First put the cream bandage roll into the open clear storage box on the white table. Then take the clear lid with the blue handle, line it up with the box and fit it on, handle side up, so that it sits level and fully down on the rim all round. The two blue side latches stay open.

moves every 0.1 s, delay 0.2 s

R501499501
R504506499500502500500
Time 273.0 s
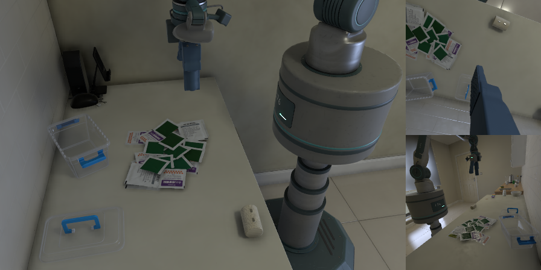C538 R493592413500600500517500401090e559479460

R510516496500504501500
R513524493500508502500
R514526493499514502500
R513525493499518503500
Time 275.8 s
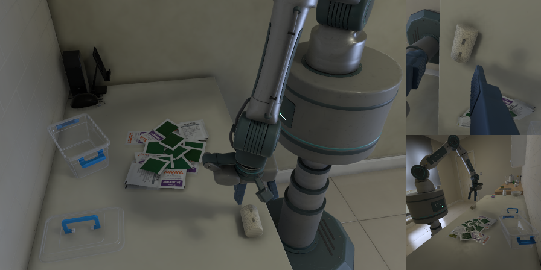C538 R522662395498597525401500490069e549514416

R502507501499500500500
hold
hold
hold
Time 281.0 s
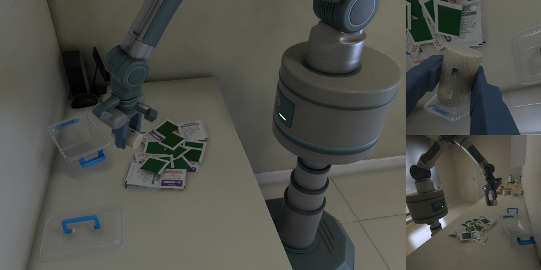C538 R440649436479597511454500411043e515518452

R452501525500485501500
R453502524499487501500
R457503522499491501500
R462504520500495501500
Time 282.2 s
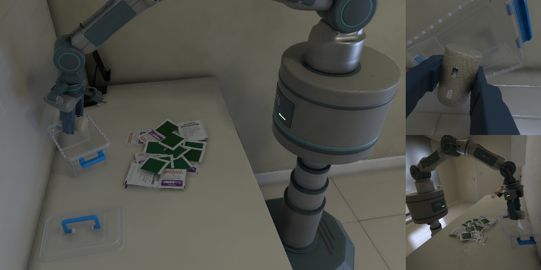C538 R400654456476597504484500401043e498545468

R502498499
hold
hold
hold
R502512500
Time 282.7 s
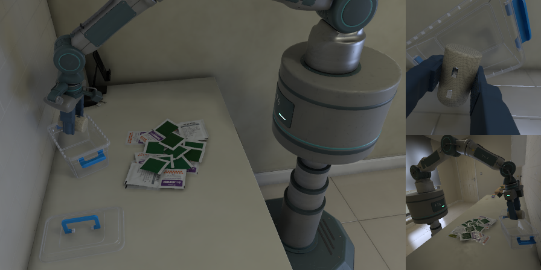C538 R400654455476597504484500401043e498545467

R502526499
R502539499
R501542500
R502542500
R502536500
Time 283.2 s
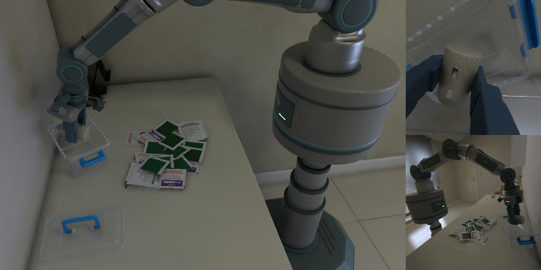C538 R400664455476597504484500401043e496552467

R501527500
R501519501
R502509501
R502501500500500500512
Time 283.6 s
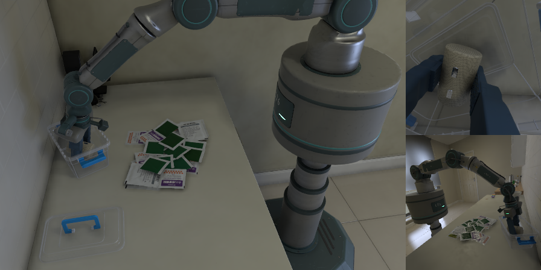C538 R400680455476597504484500401043e494565466

R502499499
R501499499
R501499499
hold
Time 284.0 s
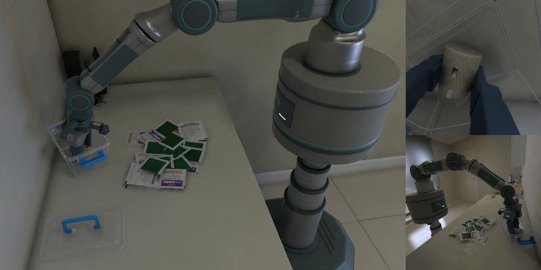C538 R400682455476597504484500401045e494568466

hold
hold
hold
hold
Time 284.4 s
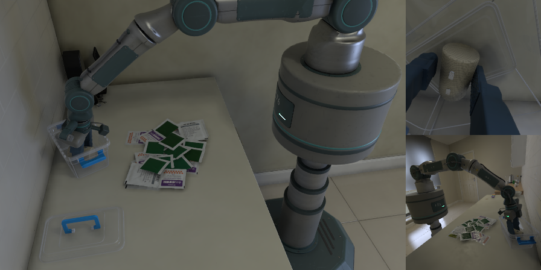C538 R400683454476597504484500401055e494568466

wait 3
R502498501
hold
hold
R501498500
R501496500
R501485500
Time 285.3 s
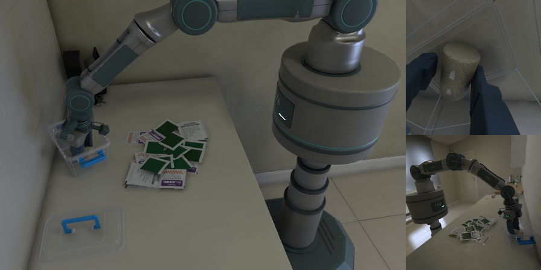C538 R400682455476597504484500401055e494568466

R501471500
R501456500
R502447500
R502443498
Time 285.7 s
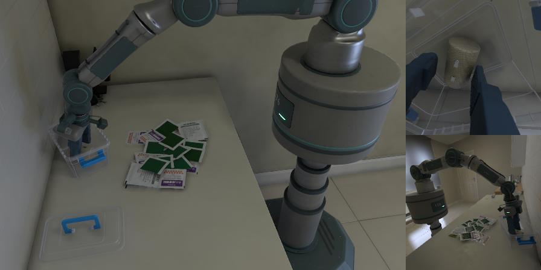C538 R400675455476597504484500401055e495562466

R503444494
R506450483
R510459470500499500496
R514476457499496499500
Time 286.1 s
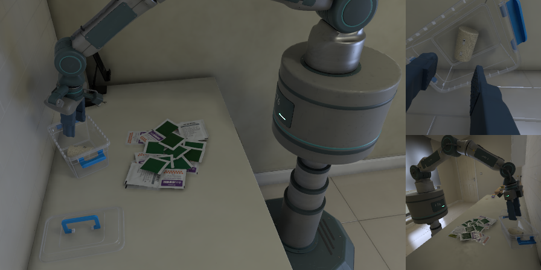C538 R401652453476597504484500401055e498545466

R517490449498494499489
R518498446497492499500
R519499445496491499492
R519499445496491499500
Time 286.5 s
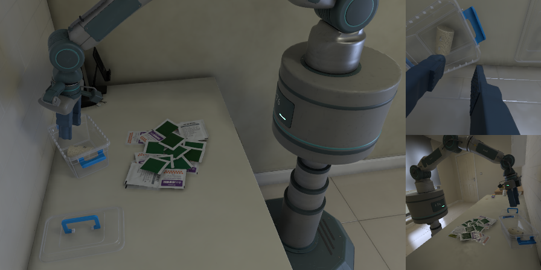C538 R407643434476597501490498400044e502537459

R519499445496491499500
R519499446496491499500
R518500447495491499500
R517508450495491499500
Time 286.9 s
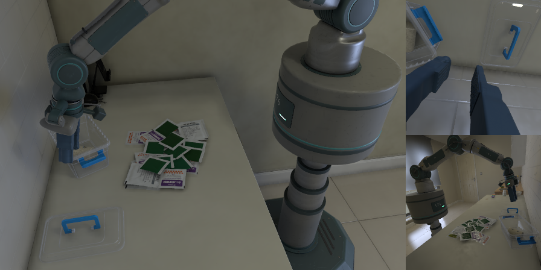C538 R414644410478597493504493400036e506537449

R516520457496491499497
R511533471497493499500
R506539485497495499500
R503536495
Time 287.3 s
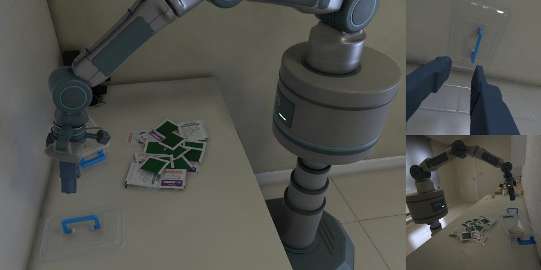C538 R421650389481597485516488402033e508543440

R502527500499499500500
R502513501
R502504501
R501498501
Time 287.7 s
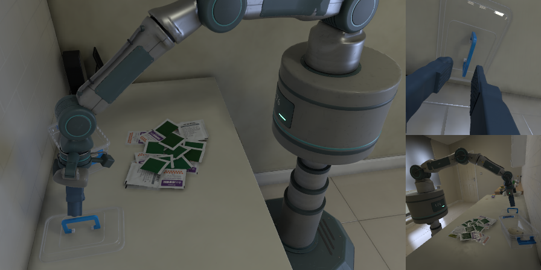C538 R421664387483597483520486403033e506554437

hold
hold
hold
R501498502
R500498502
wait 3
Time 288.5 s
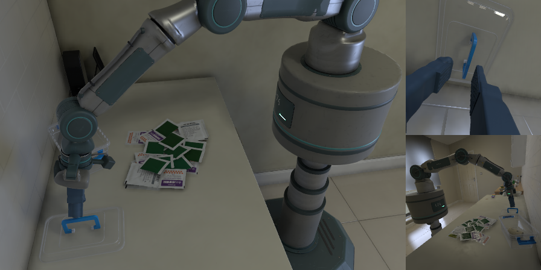C538 R421664387482597483519486403033e506555437

R501506500
R501515498
R501522499
R501522500500500501493
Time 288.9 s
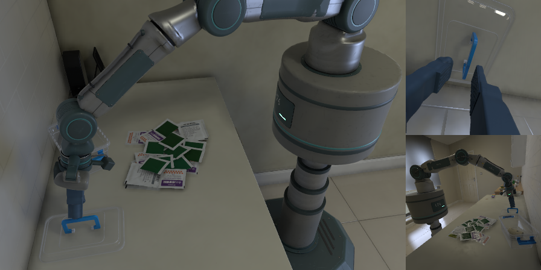C538 R421666387482597483519486403033e506557437

R501518502
R501513503499500500484
R500507507
R500502509
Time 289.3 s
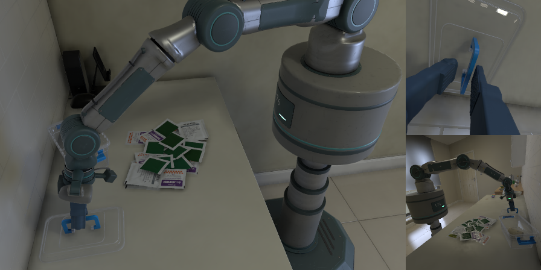C538 R421675386482597483520487403022e506565436

R500499507
R501498504
hold
R501498501500500500486
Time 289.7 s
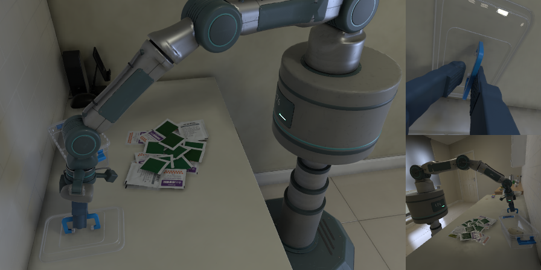C538 R421677389482597482519486403014e505566438

hold
hold
hold
hold
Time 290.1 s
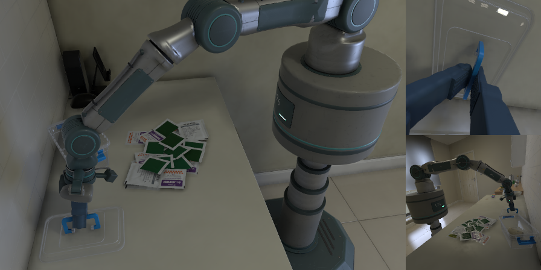C538 R420677388483597482519486403005e505566438

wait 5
R502486502
R503472503
R503457506500503501500
R504452510500507500500
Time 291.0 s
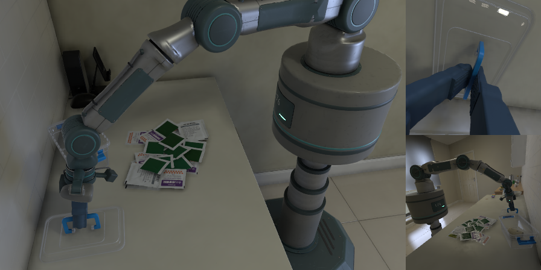C538 R421676389483597482519486403005e505564438

R503453514500512500500
R501459519501516499500
R499465524501518499500
R498469529501519499500
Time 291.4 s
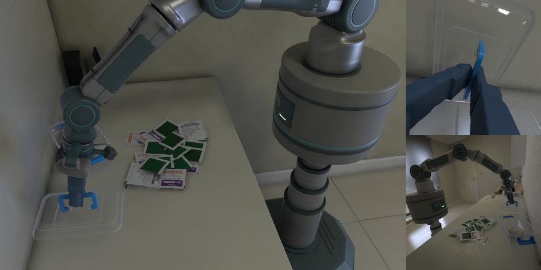C538 R422658392480597484510485402005e507546440

R497475534500519500500
R495479537500519500500
R494484539501518500500
R494489540501518500500
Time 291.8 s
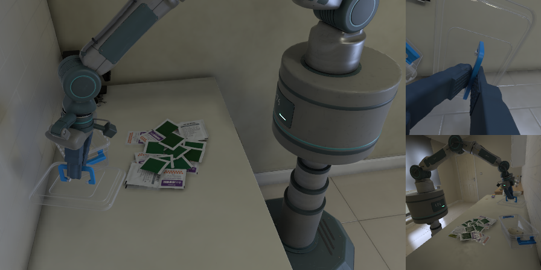C538 R421645404477597490483486402005e509533445

R494493541500519500500
R494495542500519500500
R493497542501518500500
R493499542501518500500
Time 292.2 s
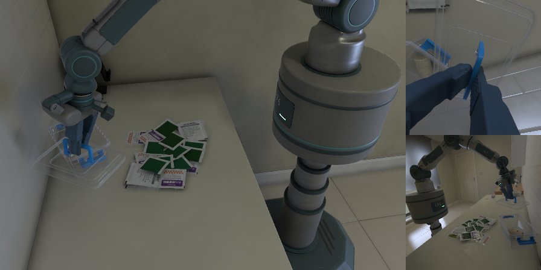C538 R418641420476597497457486411005e509528452

R493499541500519500500
R492499542500519500500
R491501544501517500500
R489503545501515500500
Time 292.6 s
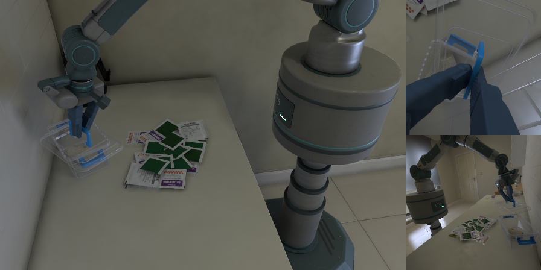C538 R415640438476597503435486426005e507527459

R487504542500510500500
R486505537500505500500
R487507527
R489508517
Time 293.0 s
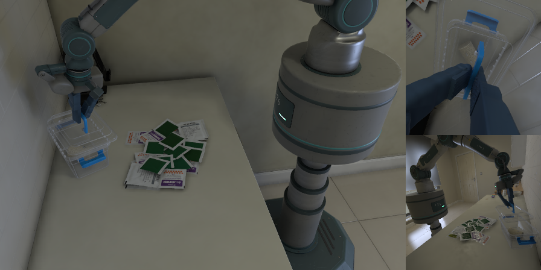C538 R410642456478597508420487441005e503530466

R493504508
hold
hold
hold
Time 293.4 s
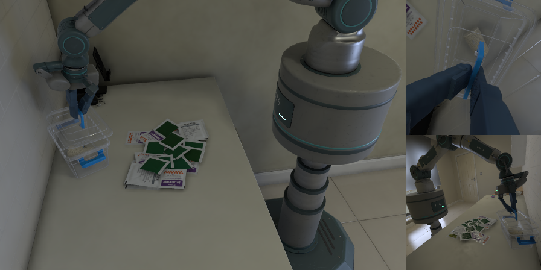C538 R405645464478597509419487442005e500535471

hold
hold
R501499499
hold
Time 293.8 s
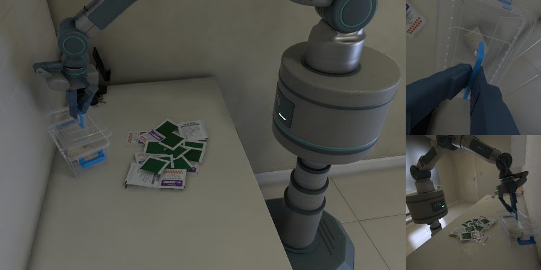C538 R404645464478597509419487442005e500535471

R502499499
hold
hold
R501498500
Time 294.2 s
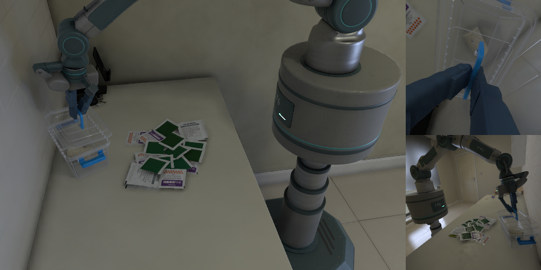C538 R404645464478597509419487442005e500535470

R500500500
R500505499
R500508499
R499509498
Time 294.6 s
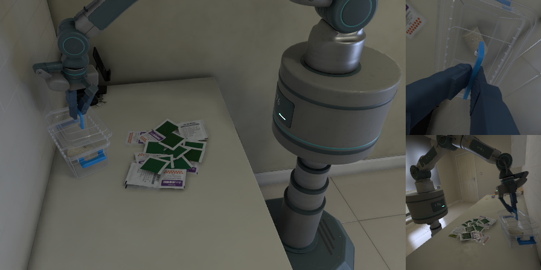C538 R404646464478597509419487442005e500535470

R499507498
R500507499
R500506499
R499505499
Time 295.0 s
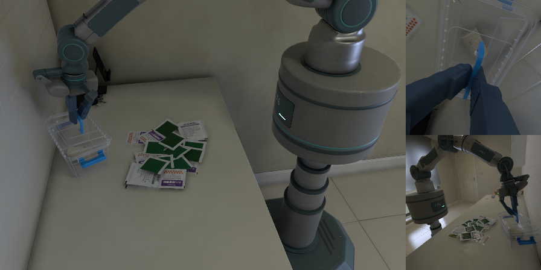C538 R404650463478597509419487442005e499539470

R499503499
R499503499
R499503499
R500503500
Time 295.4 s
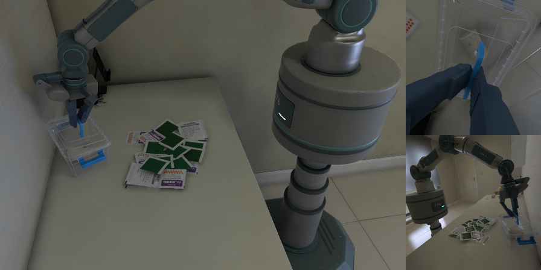C538 R403652463478597509419487443005e498542469

R500503500
hold
hold
R501501499
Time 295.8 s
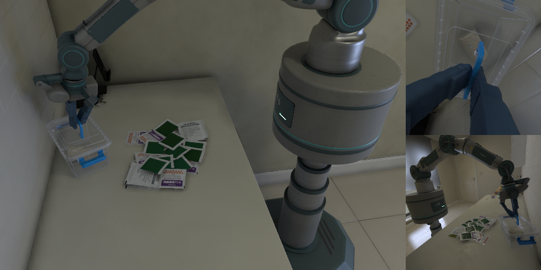C538 R403653463478597509419487443005e498543469

R502500499
R504500497
R506499495
R507499493500499500500
R506499494
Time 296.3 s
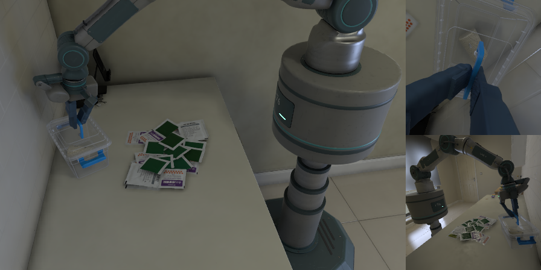C538 R403653462478597509419487443005e498542469

R505499496
R504499497
R503499498
hold
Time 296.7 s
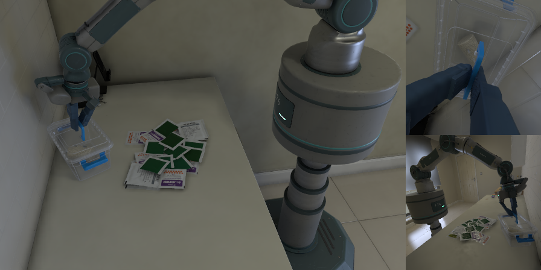C538 R405653460478597509420487442005e499540468

hold
R502499500
hold
R500498500
R498497500500499500500
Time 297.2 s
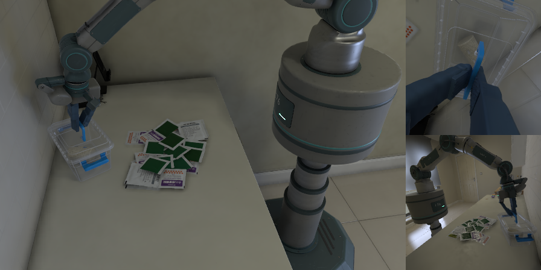C538 R405653459478597509420487442005e499540467

hold
R500499501
R501500501
R501501500
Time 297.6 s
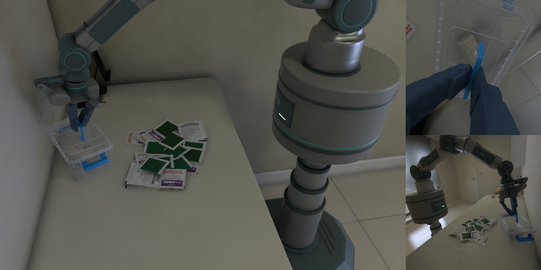C538 R405653459478597509420487441005e499541467

R501501500
R501501500
R501500500
hold
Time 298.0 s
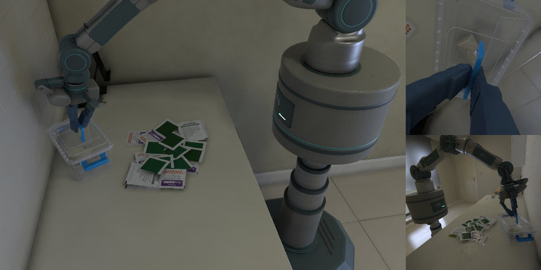C538 R405654459478597509420487441005e499541467

hold
hold
hold
R501499500500500500516
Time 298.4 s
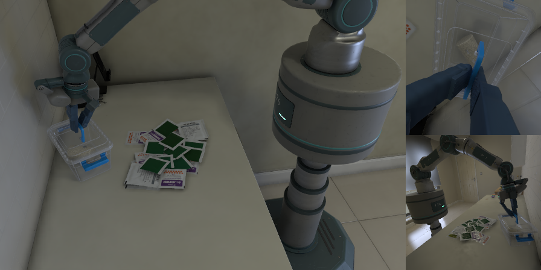C538 R404654459478597509420487441005e499541467

R501498500500500500524
R500497500
R500495499
R500485499
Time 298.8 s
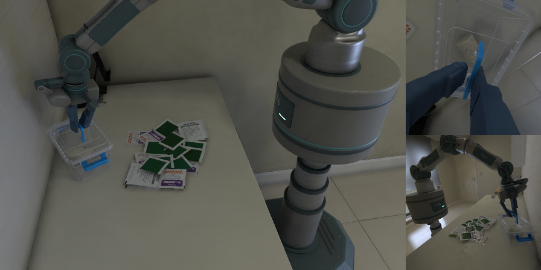C538 R404654459478597509420487441022e499542467

R501473499500500500509
R504459500
R510452501500500500536
R521454503
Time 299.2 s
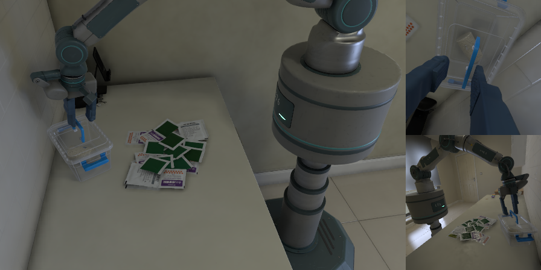C538 R404646458478597509420487441039e500538467

R531463505500500500537
R532473506
R527482505
R516491503
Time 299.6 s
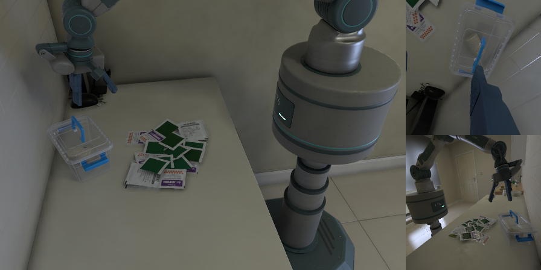C538 R414629460477597509420486441090e508521469

hold
hold
hold
hold
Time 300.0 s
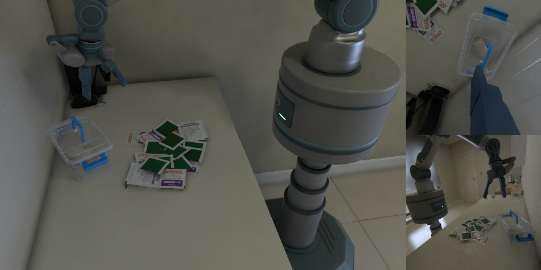C538 R419626461477597509420487441090e513513470

hold
hold
hold
hold
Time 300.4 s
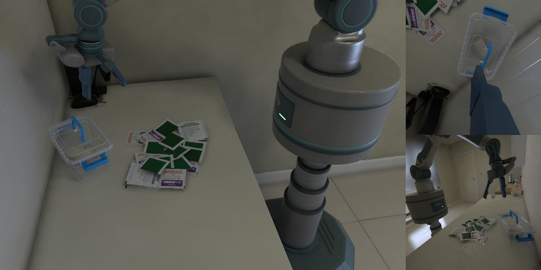C538 R419626461478597509420487441090e512513470

hold
hold
hold
hold
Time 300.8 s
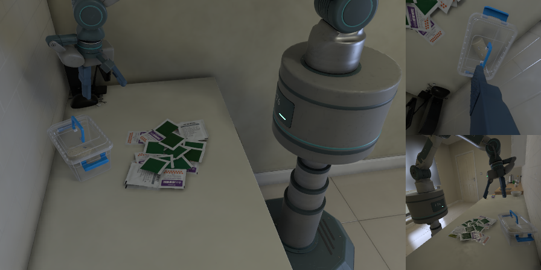C538 R419626461478597509420487441090e512513470

done
